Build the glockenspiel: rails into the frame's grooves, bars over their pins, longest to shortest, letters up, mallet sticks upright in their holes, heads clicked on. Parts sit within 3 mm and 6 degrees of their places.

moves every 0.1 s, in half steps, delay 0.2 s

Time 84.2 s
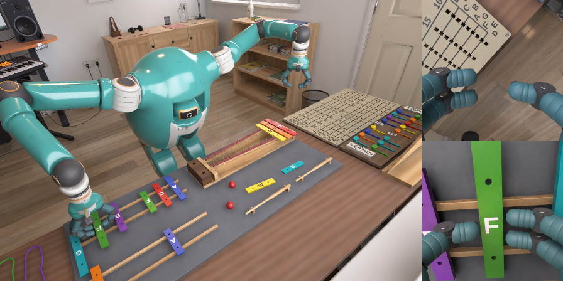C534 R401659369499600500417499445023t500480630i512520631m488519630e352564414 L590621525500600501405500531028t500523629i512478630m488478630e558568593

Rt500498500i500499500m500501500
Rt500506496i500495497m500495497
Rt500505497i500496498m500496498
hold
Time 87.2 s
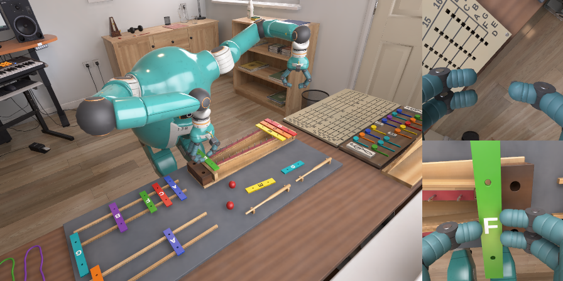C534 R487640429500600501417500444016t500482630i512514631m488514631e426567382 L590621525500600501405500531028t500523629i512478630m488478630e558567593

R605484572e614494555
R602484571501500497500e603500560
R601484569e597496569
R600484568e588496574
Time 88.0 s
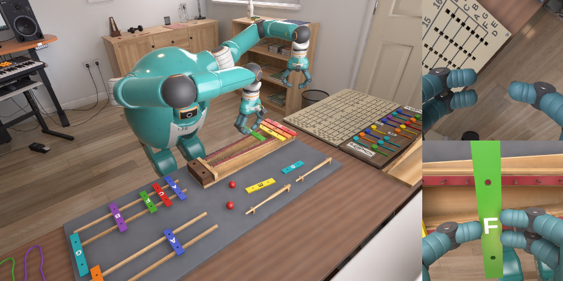C534 R531634459500600501417500444016t500482630i512514631m488514631e473566408 L590621526500600501405500531028t500523629i512478630m488478630e558568593

R555518536
R542528529
R523534516501500497500
R509534505
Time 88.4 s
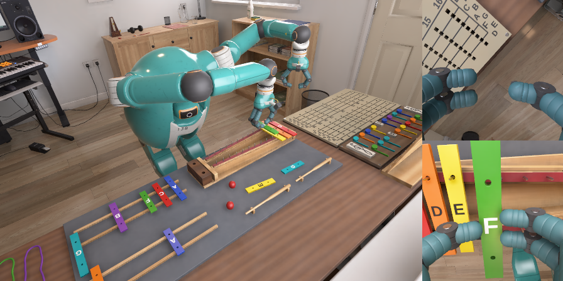C534 R544636469500600501417500444016t500482630i512514631m488514631e484569422 L590621526500600501405500531028t500523629i512478630m488478630e558567593

R502520499
R500506500
R500500500
hold
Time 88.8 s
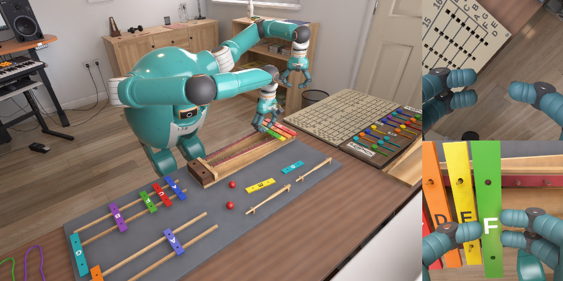C534 R547641470501600501417502444016t500482630i512514631m488514631e487573425 L589621525500600501405500531028t500523629i512478630m488478630e558567593

R500500500
R497504504499498498500
R496510506
R497514504
R500518500
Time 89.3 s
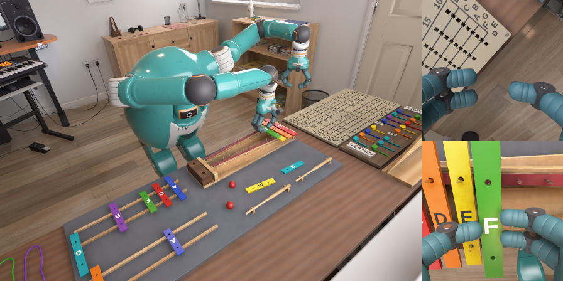C534 R546642471502600501417502444016t500482630i512514631m488514631e486573425 L590621526500600501405500531028t500523629i512478630m488478630e558567593

R500522500
R500524500
R500516500
hold
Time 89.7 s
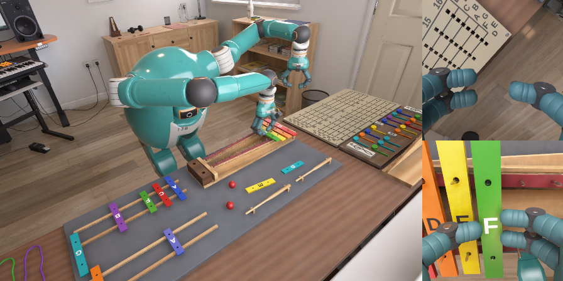C534 R546646471502600501417502444016t500482630i512514631m488514631e487575424 L590621526500600501405500531028t500523629i512478630m488478630e558567593

R500502500498500501500m500495498
Rt500506497i500495498
hold
Rt500504498i500496498m500496498
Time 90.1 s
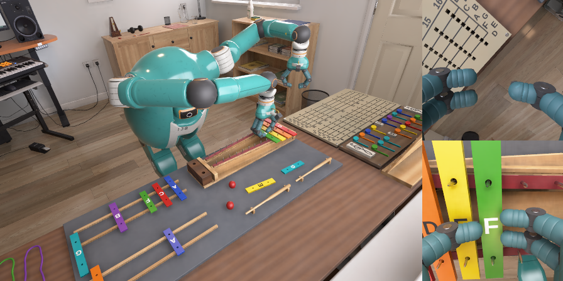C534 R546647471502600501417502444016t500482630i512515631m488515631e487576425 L589621526500600501405500531028t500523629i512478630m488478630e558567593

R500504500t500501499i500499499m500498499
Rt500499500i500501500m500501500
R500502500t500497500i500502500m500502500
R499494498t500496501i500504500m500504500
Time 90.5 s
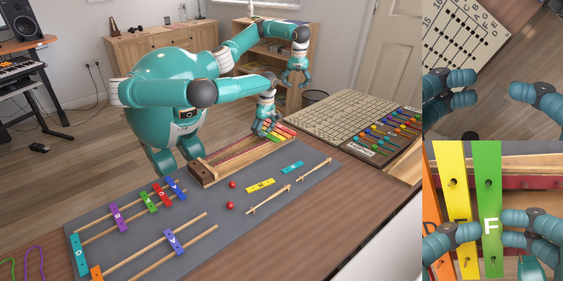C534 R546647471502600500417502444016t500482629i512515631m488515631e487576425 L589621526500600501405500531028t500523629i512478630m488478630e558567593

R496476495t500494501i500505500m500505500
R488460488t500494501i500507500m500507500
R470460470t500497500
R452470450
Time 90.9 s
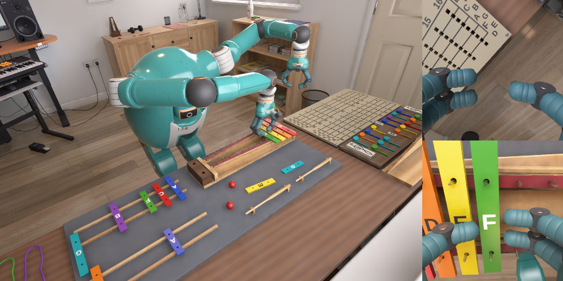C534 R545644470502600500417501444024t500478630i512519631m488519631e487575424 L590621526500600501405500531028t500523629i512478630m488478630e558567593

R436484431501500502500
R424498419
R416506411502500504500e421494413
R410508408m500500499e408494417
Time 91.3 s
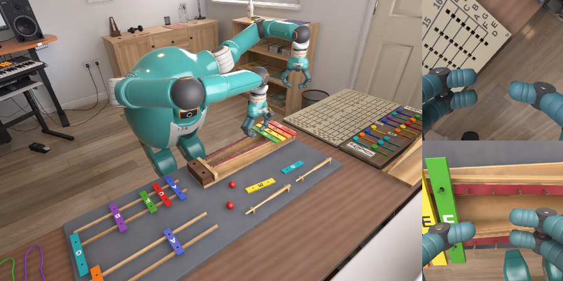C534 R536639460502600500417502444031t500475630i512523631m488523631e478570412 L590621526500600500405500531028t500523629i512478630m488478630e558567593

R409510406e399496422
R408510404502500504500e395500432
R408508404e388502440
R409510406502500504500e383506449
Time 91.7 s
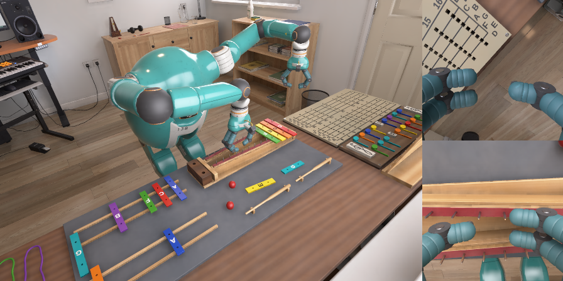C534 R515641438501600501417502444031t500475630i512523631m488523630e458569394 L590621526500600500405500531028t500523629i512478630m488478630e558567593

R411508405e380500461
R411508405501500502500e379498473
R410510408502500504500
R410510408502500504500
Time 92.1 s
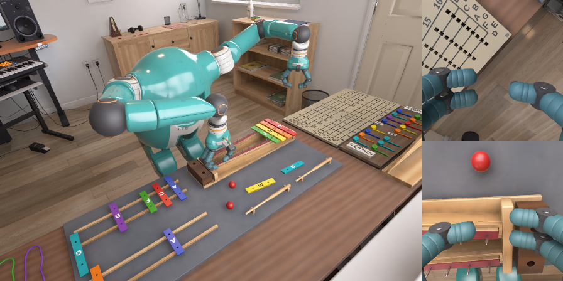C534 R495643417500600502417501444031t500475630i512523631m488523630e433569383 L589621526500600500405500531028t500523629i512478630m488478630e558568593

R405510412
R401510416503500501500
R396510421e389494523
R393510427501500502500
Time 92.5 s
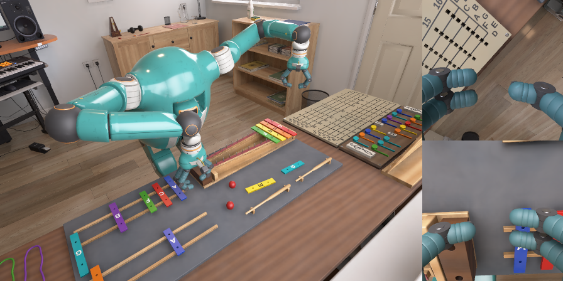C534 R474645397498600503417500444031t500475630i512523631m488523630e406570381 L590621525500600500405500531028t500523629i512478630m488478630e558567593

R391510432501500502500
R388512436
R386510437501500502500
R387510438
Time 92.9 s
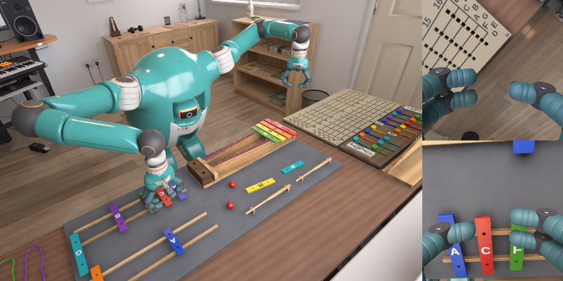C534 R450647381497600505417501444031t500475630i512523631m488523630e383569388 L590621526500600500405500531028t500523629i512478630m488478630e558567593

R387512438501500502500
R390512439
R395510441
R404508446499500503500
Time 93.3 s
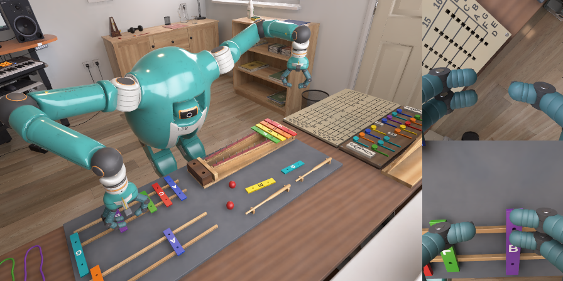C534 R428649370496600506417500444031t500475630i512523631m488523630e366568398 L589621526500600500405500531028t500523629i512478630m488478630e558567593

R413510452
R422510457
R435510465
R446512470
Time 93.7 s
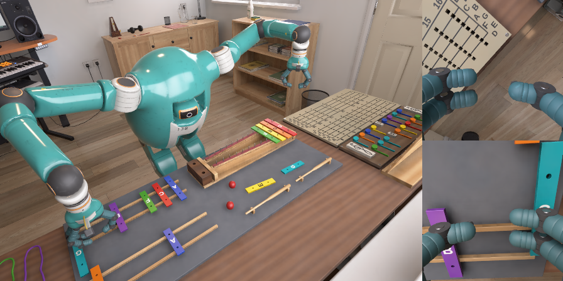C534 R404651357495600506417499444031t500475630i512523631m488523630e360566404 L589621526500600500405500531028t500523629i512478630m488478630e558567593

R458516478
R471518485
R485512492
hold
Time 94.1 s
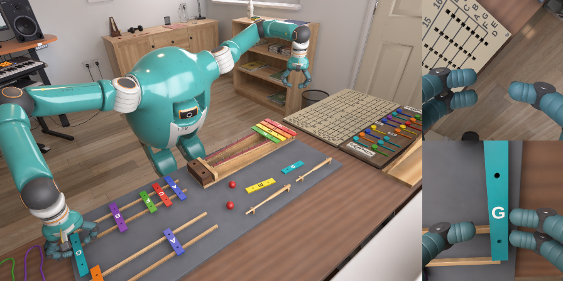C534 R393654351495600506417499444031t500475630i512523631m488523630e359566405 L589621526500600501405500531028t500523629i512478630m488478630e558567593

hold
hold
hold
R504516498502500499500t500504500i500495499m500496500
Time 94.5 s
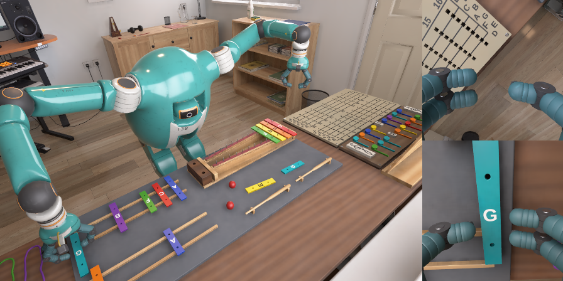C534 R392655350495600506417499444031t500475630i512523631m488523630e359566405 L590621526500600501405500531028t500523629i512478630m488478630e558567593

R505530497t500505500i500494499m500495500
R505524497
R501510497t500503500i500495500m500495500
Rt500503500i500495500m500495500
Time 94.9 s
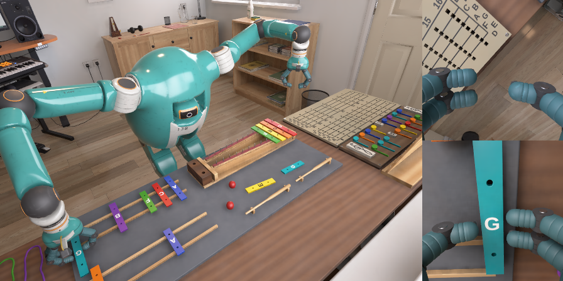C534 R393659350495600507418500443024t500479630i512519631m488520630e360567403 L590621525500600501405500531028t500523629i512478630m488478630e558567593

hold
Rt500501498i500498499m500498499
Rt500509494i500492496m500493496
Rt500515490i500487493m500488493
Rt500512493i500490494m500490495
R500500500t500514492i500488494m500488495
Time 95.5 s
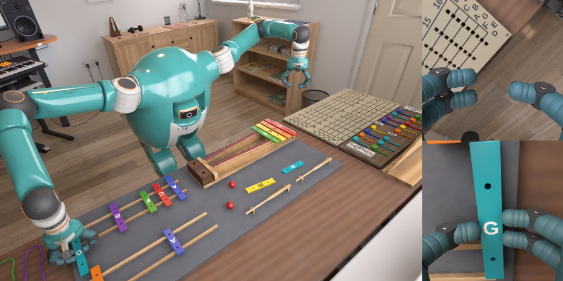C534 R393660350495600507417500444018t500481629i512516631m488516630e361567403 L589621526500600501405500531028t500523629i512478630m488478630e558567593

hold
R500498500t500513493m500489496
R501494502t500512494i500490495m500490496
R507484506t500511494i500491496m500491496
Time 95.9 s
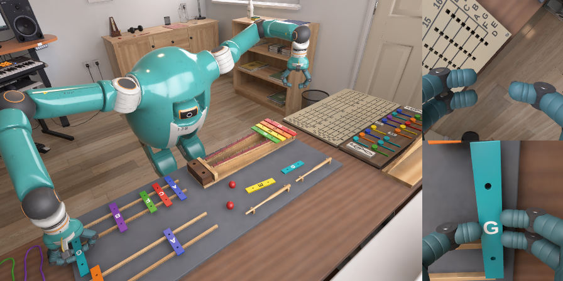C534 R393660350495600507417500444016t500482629i512515630m488515630e361567403 L589621526500600501405500531028t500523629i512478630m488478630e558567593

R517474512t500510494i500492496m500493496
R531472523t500508495i500493497m500494497
R543476535t500507496i500494497m500495497
R557480546i500495498
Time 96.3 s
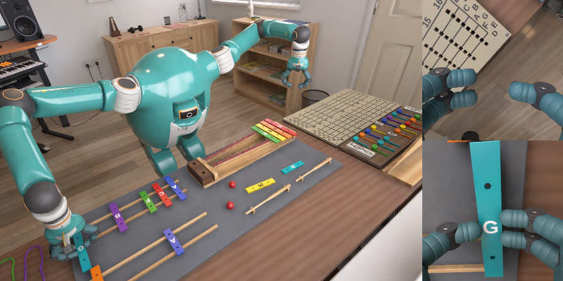C534 R396656352495600507417500444016t500482630i512514630m488514630e360567404 L589621526500600501405500531028t500523629i512478630m488478630e558567593

R568484554t500506497m500496498
R576486562
R585486568t500505497i500496498
R593484575
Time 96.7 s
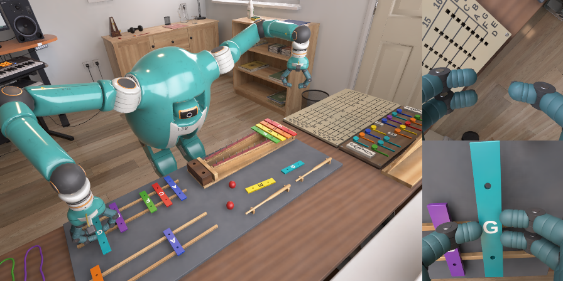C534 R407652361495600506417499444016t500482630i512514630m488514630e359565405 L589621526500600501405500531028t500523629i512478630m488478630e558567593

R599484579m500497498
R600484581499500498500
R602484580
R601482583e567512451
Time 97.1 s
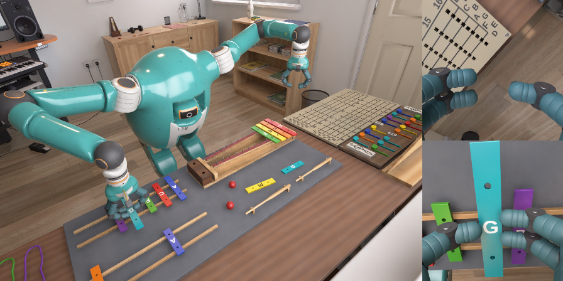C534 R427649376495600506417499444016t500482630i512514630m488514630e364567400 L589621526500600501405500531028t500523629i512478630m488478630e558567593

R603482582501500497500
R602482580499500498500t500506497m500496498
R600486581499502498500
R602484580e621508461
